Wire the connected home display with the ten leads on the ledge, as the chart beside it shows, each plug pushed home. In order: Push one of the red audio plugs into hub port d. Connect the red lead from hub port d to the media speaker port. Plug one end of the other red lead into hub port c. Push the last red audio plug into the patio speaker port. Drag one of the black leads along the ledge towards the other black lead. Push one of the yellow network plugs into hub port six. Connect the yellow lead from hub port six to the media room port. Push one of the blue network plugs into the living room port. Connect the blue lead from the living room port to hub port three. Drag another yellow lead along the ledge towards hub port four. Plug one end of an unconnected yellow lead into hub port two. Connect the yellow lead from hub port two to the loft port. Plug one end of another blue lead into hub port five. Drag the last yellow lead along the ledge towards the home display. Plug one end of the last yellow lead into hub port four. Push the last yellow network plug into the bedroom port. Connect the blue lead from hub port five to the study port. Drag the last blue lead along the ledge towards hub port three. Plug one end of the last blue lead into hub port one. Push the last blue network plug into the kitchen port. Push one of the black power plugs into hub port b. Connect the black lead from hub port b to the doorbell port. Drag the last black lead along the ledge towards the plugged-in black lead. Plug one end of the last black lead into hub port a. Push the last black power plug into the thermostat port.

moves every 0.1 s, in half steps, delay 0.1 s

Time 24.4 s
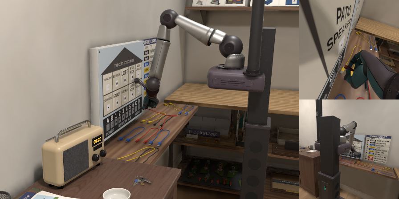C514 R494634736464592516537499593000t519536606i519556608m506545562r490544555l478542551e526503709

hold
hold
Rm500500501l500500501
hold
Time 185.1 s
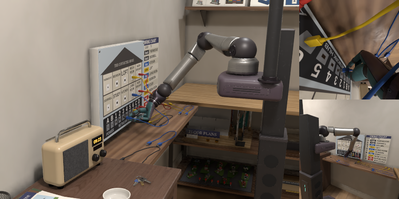C514 R476630682409508460517597480001t512534625i516556627m506545563r490543555l478542550e576531719

R493498501t504513496
R491498502i502486495
R490498501t503513497i502487496
R491498502
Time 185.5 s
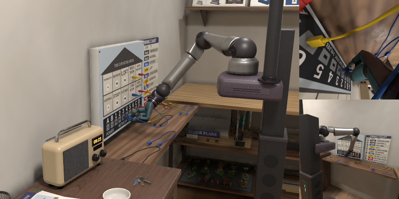C514 R475630682409508460518596480002t512534625i516556627m506545563r490543555l478542550e574531718

R491498502t503512497
Rt504514496i503485495
Rt504517495i503482494
Rt504518494i503480492
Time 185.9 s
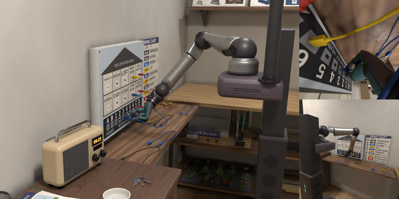C514 R474630682409508460518596480001t512535625i517556627m506545563r490543555l478542550e574531717

Rt504520493i502478491
R497498500t505522492i503477490
Rt505522492i502476490
Ri501476490
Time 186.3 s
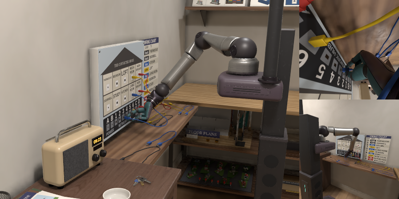C514 R474630683409508460518596480000t511535624i516556627m506545563r490543555l478542550e573531717

hold
hold
hold
hold
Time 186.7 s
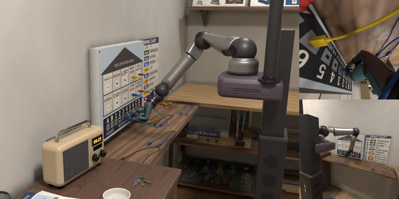C514 R474630683409508460518596480000t511536624i517556627m506545563r490543555l478542550e573531717

hold
hold
R496498501
R493498501
hold
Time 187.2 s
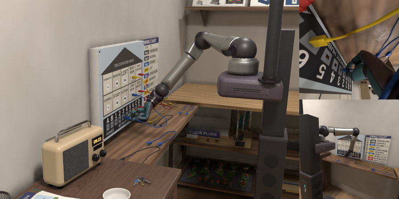C514 R474630683409508460518596480000t511536624i517556627m506545563r490543555l478542550e573531717

hold
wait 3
R491496502
R489494502t507529488i505467484l501500501
R486492505t508532486i506464482
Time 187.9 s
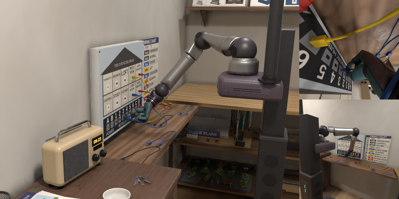C514 R474630683409508460518596480000t510537624i517556627m506545563r490543555l478542550e573531717

R483492505t508532485i506464481
R483492505
R480490504
R478490506
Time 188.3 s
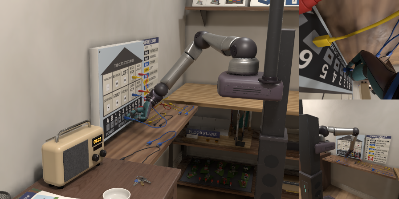C514 R473630683409509460518596480000t509539623i516558627m506545563r490544556l478542551e571530717

R476490506
hold
hold
hold
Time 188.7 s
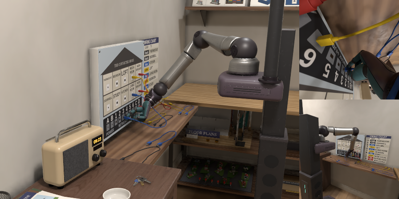C514 R472630684409509459519596480000t507541622i516559627m506545563r490544556l478542551e570529716

R488490505
R494488505
R496488504
R496490504
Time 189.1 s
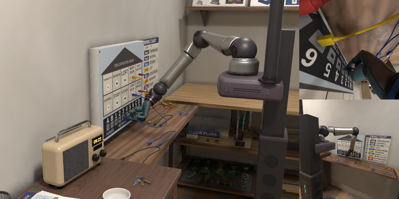C514 R472629684409509459519596480000t507541622i516560628m506545563r490544556l478542551e571529716

hold
R490492504
R487492503
R484492503
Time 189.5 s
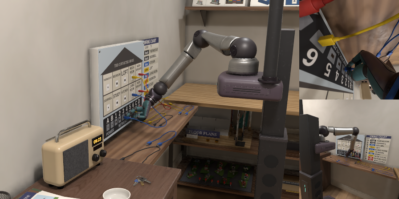C514 R472629684409509459519596480000t507541622i516560628m506545563r490544556l478542551e571529716

R483492505
R481492506
hold
hold
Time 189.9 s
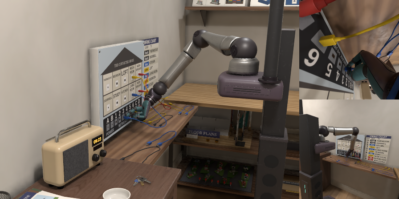C514 R472629685409509459519596480000t507542622i516560628m506545563r490544556l478542551e570529716

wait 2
R489488502
R490486501
R486484502
R480486502
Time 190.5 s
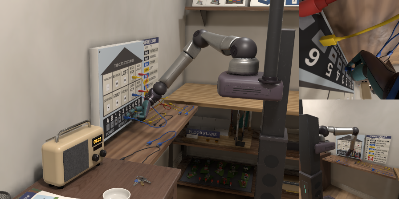C514 R472629685409509459519596480000t507542622i516560628m506545563r490544556l478542551e570528716

R480490502
R484494501
R493496501
R496498501
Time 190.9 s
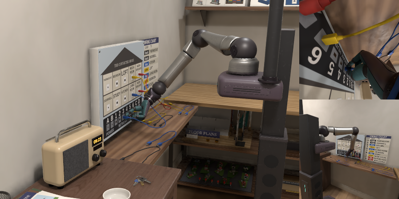C514 R471629685409509459519596480000t508542622i516561628m506545563r490544556l478542551e570528716

R493498501
R487498503
R486496505
R483494505
